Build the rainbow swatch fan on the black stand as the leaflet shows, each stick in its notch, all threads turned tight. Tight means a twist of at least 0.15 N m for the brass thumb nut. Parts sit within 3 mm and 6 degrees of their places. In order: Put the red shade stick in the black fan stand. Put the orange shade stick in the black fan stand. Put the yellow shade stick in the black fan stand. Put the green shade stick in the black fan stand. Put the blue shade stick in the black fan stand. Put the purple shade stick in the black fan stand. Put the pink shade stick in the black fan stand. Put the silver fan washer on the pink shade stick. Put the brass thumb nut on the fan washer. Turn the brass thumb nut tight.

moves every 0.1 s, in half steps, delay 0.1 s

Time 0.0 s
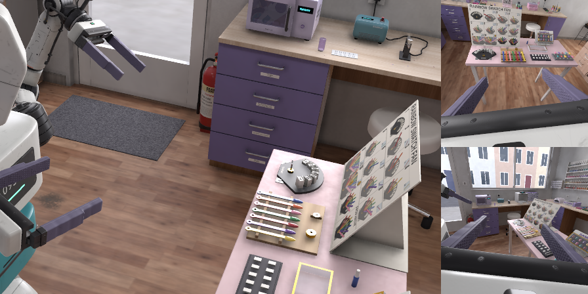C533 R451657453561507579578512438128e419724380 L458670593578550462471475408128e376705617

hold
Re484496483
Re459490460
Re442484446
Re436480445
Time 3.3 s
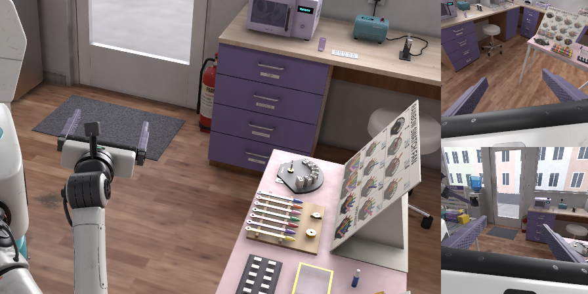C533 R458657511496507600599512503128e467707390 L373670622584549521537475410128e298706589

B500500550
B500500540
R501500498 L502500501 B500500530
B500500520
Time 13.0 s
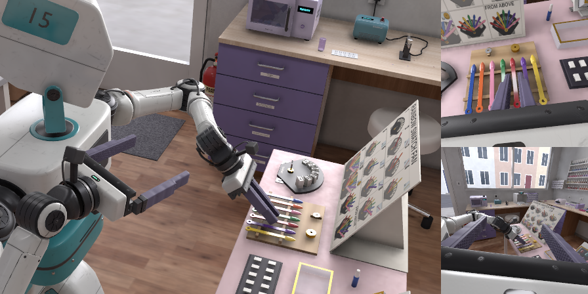C533 R487657478561507579578512439128e419707380 L559738538568572483476500403015e496698623

hold
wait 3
L500482500
L503464504
L510450525500490500500
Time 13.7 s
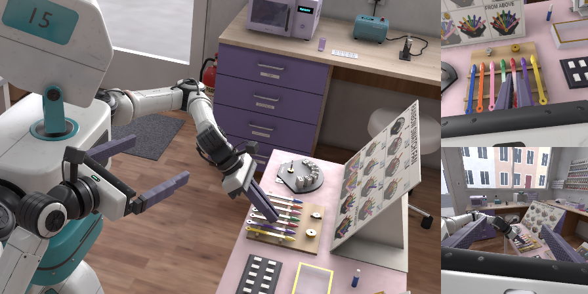C533 R487657478561507579578512439128e419707380 L559737538568572483476500403009e496698623

L521446550500480500500
L528464571500472500500
L535488585500466500500
L536500591500462500500e487492514
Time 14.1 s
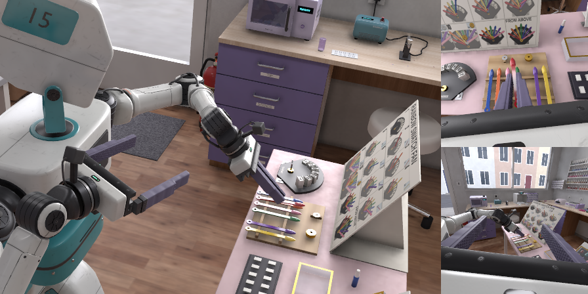C533 R487657478561507579578512439128e419707380 L563727548569572491488499401009e495694624

L536500592502462501500e490490511
L534498592502462501500
L534502592500462500500
L534500592501464498500
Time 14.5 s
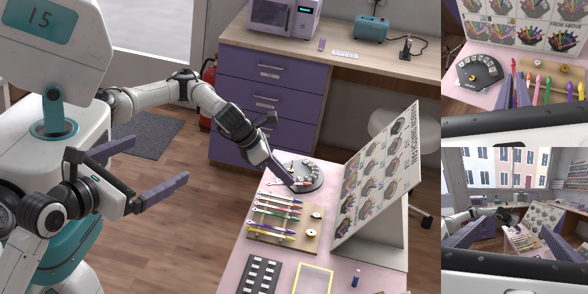C533 R487657478561507579578512439128e419707380 L570727568568572511516500401009e493693627

L532500591501464498500
L532498591501462498500
L533500589500464500500
L532500586502464501500
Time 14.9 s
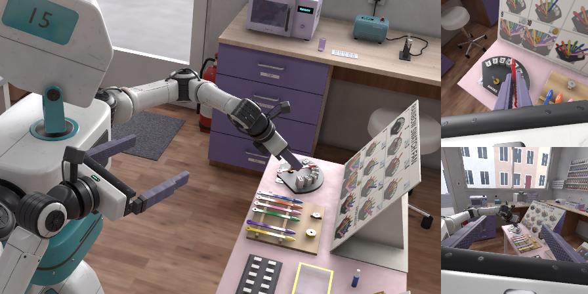C533 R487657478561507579578512439128e419707380 L578727588563572529543499410009e492693627

L529500583502466501500
L524500571501470498500
L517500557501476498500e508494493
L511506536501486498500
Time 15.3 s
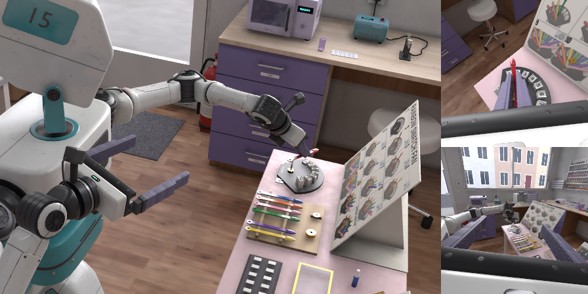C533 R487657478561507579578512439128e419707380 L584727605553572544564500423009e494694625

L507510517501494498500
L503510508
L499506502500498500500
L500502500
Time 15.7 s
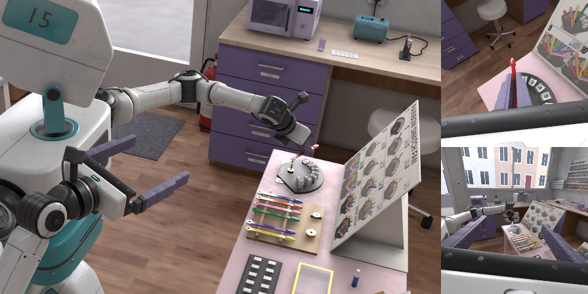C533 R487657478561507579578512439128e419707380 L586729611550572548570500428009e495693625

hold
hold
hold
L498506499500502500500
L498512499
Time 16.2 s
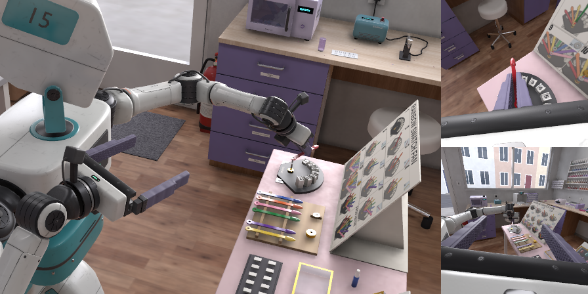C533 R487657478561507579578512439128e419707380 L586729611550572549570500429009e495693625

L500520500
L500526500
L500530500
L500528500
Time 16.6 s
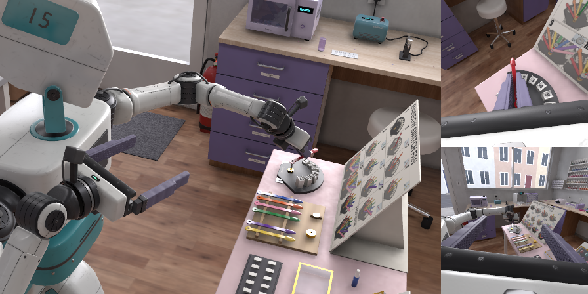C533 R487657478561507579578512439128e419707380 L586733611550572548570500428009e494695625

L500524500
L500518500500500500510
L500508500499500502507
L500506500499500502500
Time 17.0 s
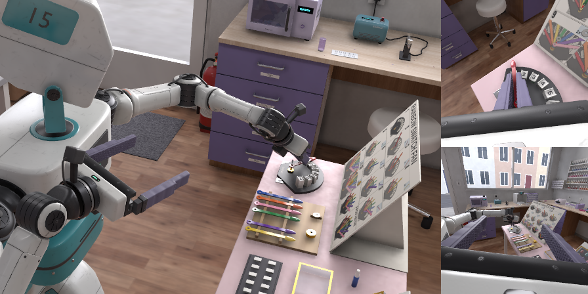C533 R487657478561507579578512439128e419707380 L586738611551571549570500428009e494696625

hold
hold
hold
hold
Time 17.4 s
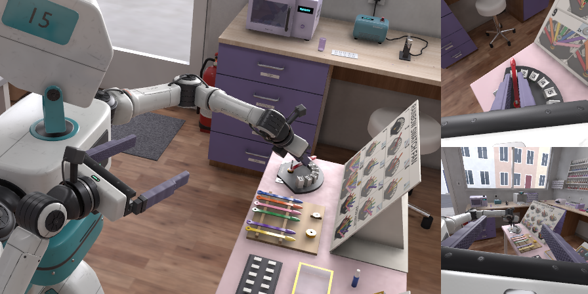C533 R487657478561507579578512439128e419707380 L586738611550572548570500428016e494696625

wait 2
L500484500
L498464499
L497442492500504500500
L493434481500510500500
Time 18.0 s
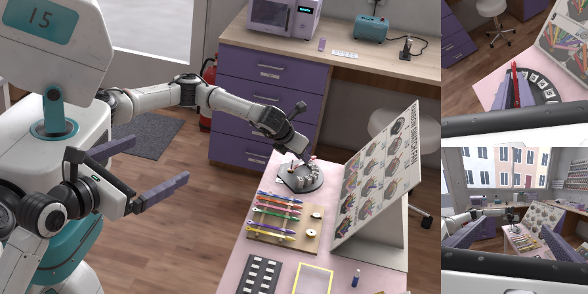C533 R487657478561507579578512439128e419707380 L586735611550572548570500428016e494695625

L486458464501522498500
L480488448502530496500
L478506440501534498500
L477506438501534498500
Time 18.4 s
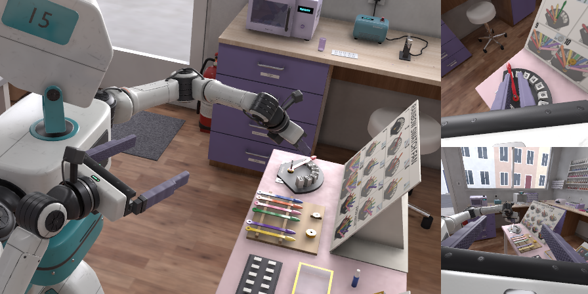C533 R487657478561507579578512439128e419707380 L583726603558571541558499419016e492693628

L475506437501534498500
L475506437499536497500
L475504437499536497500e474494521
L474506439501534498500e478494518
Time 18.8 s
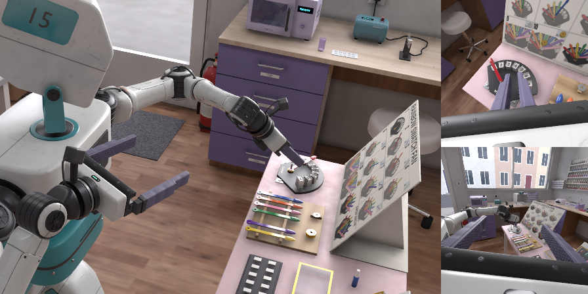C533 R487657478561507579578512439128e419707380 L577727590568569524535499406016e487693632

L475506437501534498500e482496514
L475506437501534498500
L473504436499536497500
L472504438499536497500
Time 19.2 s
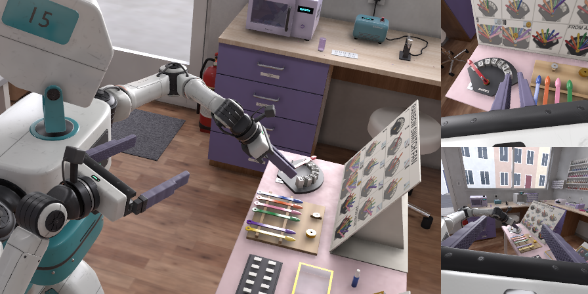C533 R487657478561507579578512439128e419707380 L572728576573568507510499400016e483692635

L471504440499534497500
L474506443501532498500
L479516452501526498500
L485526466501518498500
